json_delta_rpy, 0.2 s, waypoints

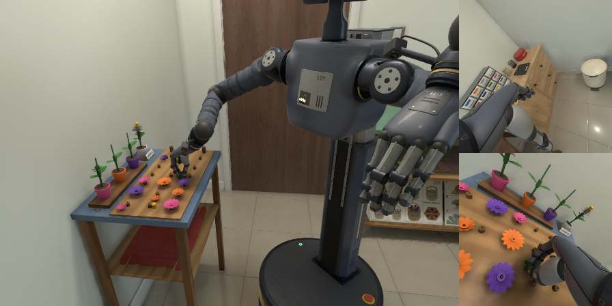R 448 -353 30, 3 -3 -100, 55 -84 4, 5, tips 16 38 124, 23 60 125, 7 56 126, -10 40 62, -21 40 56. L 423 440 360, 0 0 -100, -100 0 0, 96, tips 15 12 123, 21 -106 124, 4 -106 125, -13 -107 122, -28 -104 102. Base. Camera 803 624 588, -46 -78 -43, -85 53 -5

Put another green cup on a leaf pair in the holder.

{"right": {"rotation": {"roll": 0.1, "pitch": 0.0, "yaw": 0.1}, "grip": 0.00, "thumb": {"thumb_x": 0.4, "thumb_y": 8.9, "thumb_z": -2.7}, "index": {"index_x": -0.9, "index_y": -4.0, "index_z": -1.1}, "middle": {"middle_x": -0.8, "middle_y": -5.8, "middle_z": -2.9}, "ring": {"ring_x": 0.0, "ring_y": 0.0, "ring_z": -3.0}, "little": {"little_x": 0.0, "little_y": 0.0, "little_z": -2.0}}, "left": {"position": {"x": 0.1, "y": 0.1, "z": 0.0}}}
